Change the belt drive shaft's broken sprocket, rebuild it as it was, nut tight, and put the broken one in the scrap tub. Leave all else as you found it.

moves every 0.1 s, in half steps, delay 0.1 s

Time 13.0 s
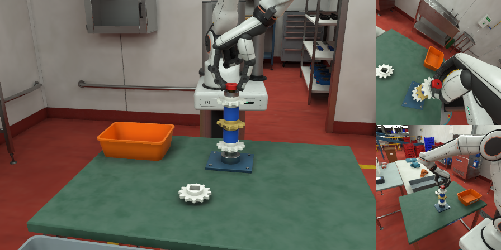C521 R530565509501600500408500539030t523540676i534591677m509592678r486558583l470558575e541473598

R497496503498418501500t498521494i498491498m500489496r499502498
R497496505497398499500t500525492i498490497m500487495r500502498
R497496505498398501500t501528491i499489497m499486495
R497496503498400501500t501531490i498487496m499485494r500502499
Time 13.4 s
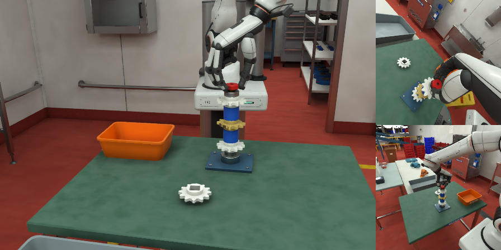C521 R530565509501600501402501479031t522540676i533590677m509592677r486560580l469559573e538468612

R497496503497402499500i498488496
R495496504497414499500
R495496504497428499500
R497496503497436499500
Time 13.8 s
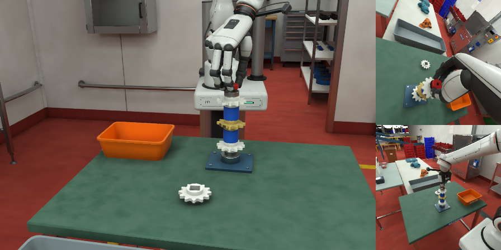C521 R530565509500600502437501422030t522540676i534590677m508592677r486561580l469559573e533465631

R494496502497444499500
R494496502497454499500
R494496502497462499500
R494496502497464499500t499531490
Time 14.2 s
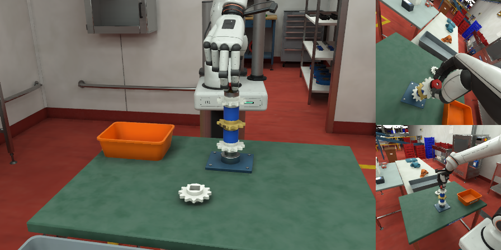C521 R530565510500600501472501404030t522540676i534590677m508592677r486561580l469559573e533465638

R494496500497464499500
R494496500499464498500
R494496500499464498500
R494496500499462498500
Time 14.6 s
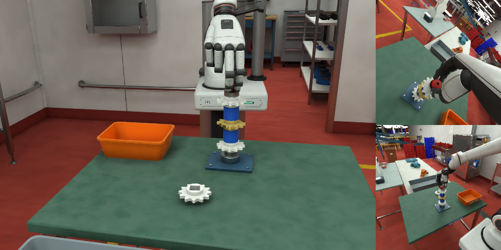C521 R530565510500600501496501400030t522540676i534590677m508592677r486561580l469559573e533465639

R494496500497462499500
R493496498497462499500
R493496498499464498500t498531490
R493496498499458498500
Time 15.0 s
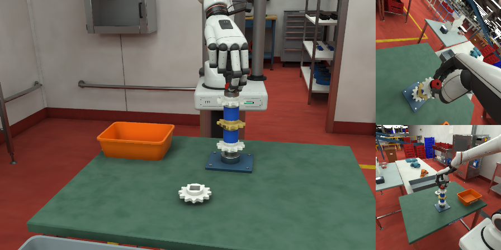C521 R530565510500600500528500404030t523540676i534591677m508592677r486561580l469559573e533465636

R495496497499448498500
R495496497500442500500
R495496497500438500500
R495496497501430497500
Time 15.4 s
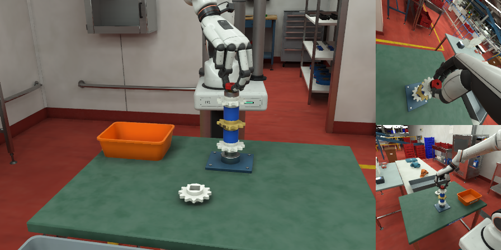C521 R530565510499600500563501422030t522540676i534591677m508592677r486561580l469559573e531465627

R494498495501418497500t497531489
R494498495501410497500
R497498497501402497500t497528491i498489497m500487495
R497498497502398499500t499512497i499495499m500494498
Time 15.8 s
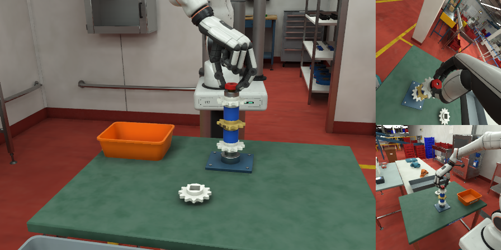C521 R530565510499600499597500475030t522541676i534591677m508593677r486561580l469559573e525469610

R499498496504400499500t501500500i499500500m500499500
R499498496504428499500t500498500i500501500m500500499
R499498496504468499500t500498500i500501500m500501500
Rt499498500i500501500m500502500
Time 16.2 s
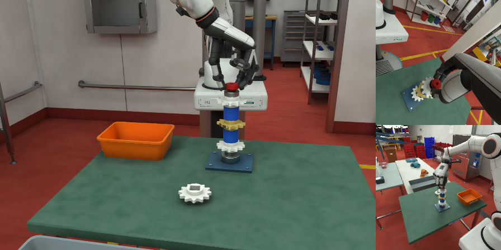C521 R530565509501600499594500535034t523539676i534594678m508594677r486561580l469559573e522476592

Rt500496500i500502499m500504500
Rt499496500i500504499m500505500r500497504l501497503
Ri500505500r500498504l501497508
R501498504r500497509l500498505
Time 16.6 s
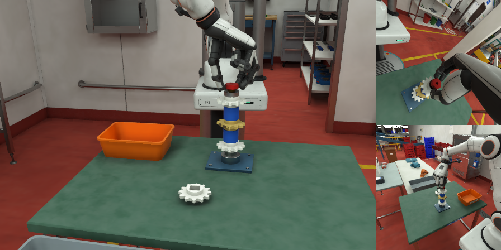C521 R530565509501600500593499536042t522535676i534597677m508599678r486559582l469557574e522477590

R500498506i500501500r500499507l500499503
Rr500499504l501500502
Ri500499500r500500503
Rr500500503l501500502
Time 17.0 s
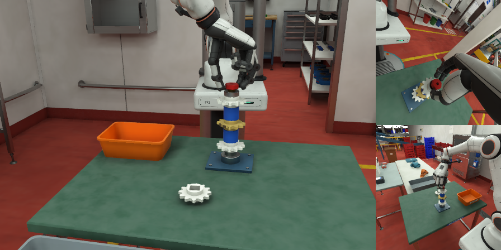C521 R530565510501600500593499536044t522534676i534599677m508600678r486558589l470556580e522477591

Rr500500503l500500502
R499496504500504500500r500500503l500500503
R501496504501518502500
R501498502501536502500l501500502
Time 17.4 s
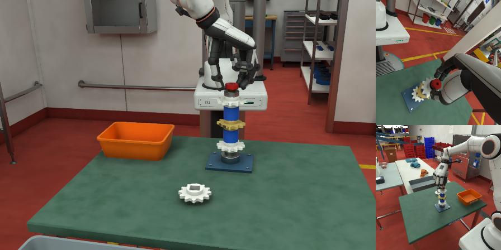C521 R530565510500600501594499533044t522534676i534599678m508600678r486557593l469556583e522477591

R501498502498566501500
R499498503497592499500
R499494504496600499500
R499496504496598501500
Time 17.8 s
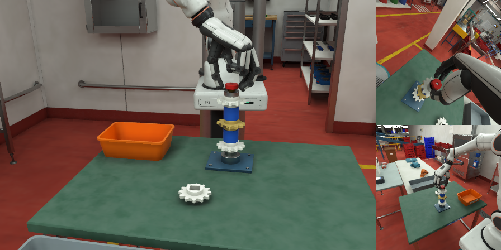C521 R530565510500600502598500479044t522534676i534599678m508600678r486558594l470556584e523471602

R501496502496592501500
R501496502496582501500
R499496503494572502500
R499496503494562502500
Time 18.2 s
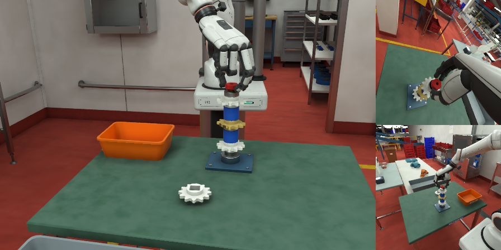C521 R530565510500600502564501424044t522534676i534599678m508600678r486558594l470556584e529466622

R501496502496550501500
R501498502498546501500
R501498502499542503500
R501498502499542503500
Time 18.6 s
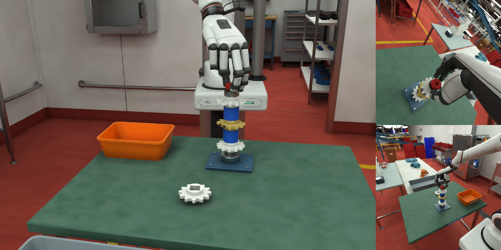C521 R530565510501600501530501405044t522534676i534599678m508600678r486558594l470556584e532465633

R500496500499542503500
R501496502499538503500
R501498502499536503500
R501498502498536501500
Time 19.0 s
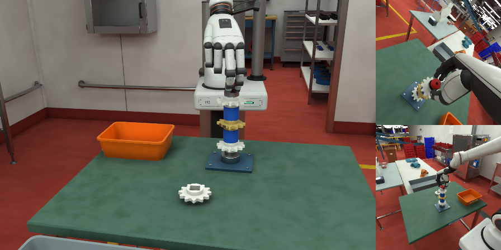C521 R530565510501600501500501400044t522534676i534599678m508600678r486558594l470556584e533465639

R502498499498536501500
R500498500501538502500
R500500500501542502500
R500500500501546502500
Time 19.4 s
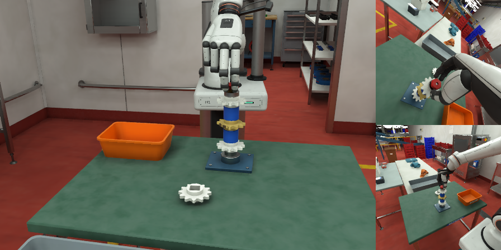C521 R530565510501600500471501404044t522534676i534599678m508600678r486558594l470556584e533465640

R500498500501546502500
R500498500501546502500
R500500500501560502500
R500500500501580502500
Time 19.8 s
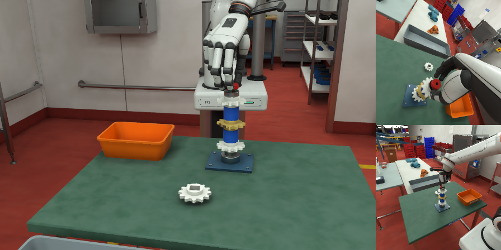C521 R530565510501600500438500421044t522534676i534599678m508600678r486558594l470556584e532465637

R500500500503594501500
R498500501503600501500
R498502501503604501500
R500502500504606501500
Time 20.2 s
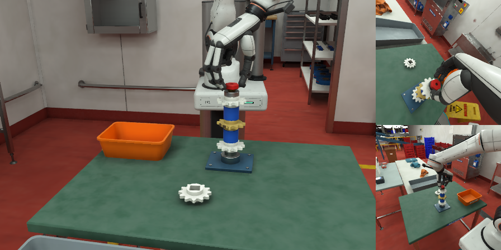C521 R530564510501600498402500482044t522534676i534599678m508600678r486558594l470556584e536466620

R500502500504608501500
R498504501504608499500
R499504503503608497500
R499502504503608497500
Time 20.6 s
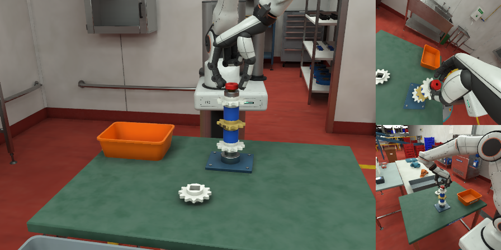C521 R530564509499600498414500551044t522534676i534599678m508600678r486558594l470556584e541474596

R499502503503608497500
R499502503501610497500
R499502503501606497500t500503500i500497500m501497500
R499500504499598496500t500504500i500496500m501496500
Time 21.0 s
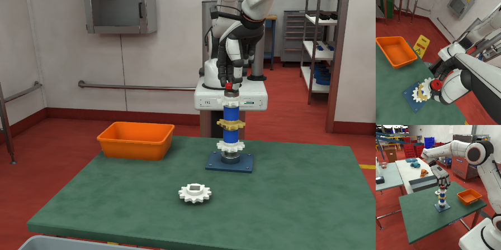C521 R530565510498600500489500599044t522534676i534599678m508600678r486558594l470556584e536483580

R499498503499588496500t500504500i500496500m500496500
R501496502499562496500t500504500i500496500m500495500
R501496502499526496500t500499500i500496500m500495500
Ri500496500m500495500
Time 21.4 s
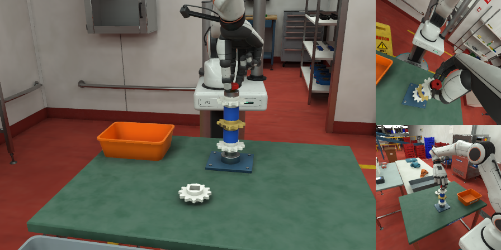C521 R530565510499600501542500591035t521538677i534593678m509594678r486558594l470556584e529485578

Rt500502500i499500500m500499500
R499498503499472498500t501516497i499496499m499495498r500500497l500500498
R499500503499434498500t502527493i498489497m499489495r500500496l500500496
R503500501500412500500t503532489i498485495m499485493r500500496l501500496
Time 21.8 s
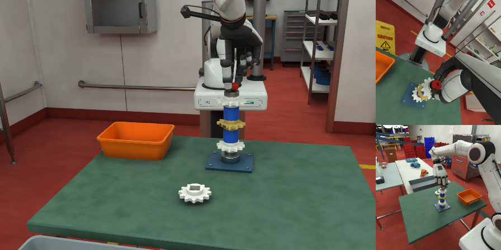C521 R530565510500600500529500596032t522539677i533591678m509593678r486558592l470556583e529485579

R503498503501402502500t502531490r500500496l501501496
R503498503501396502500t501531490i498486496m500484494r500500496l501501497
R501496504503396501500t500531490r500500496l501501497
R501496504503396501500r500501496l500501497
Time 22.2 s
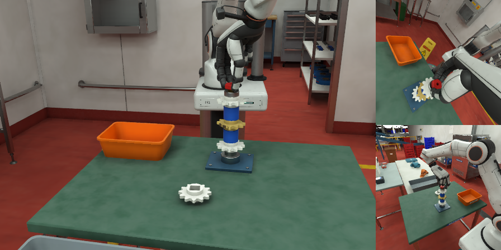C521 R530565509501600499456501590030t523540676i534590677m508592677r486557587l470557578e537482582

R501496504501396502500r499501496l500501497
R501496504501394502500
R499496504500394500500t499532490r499501496l500501497
R499496504498396501500
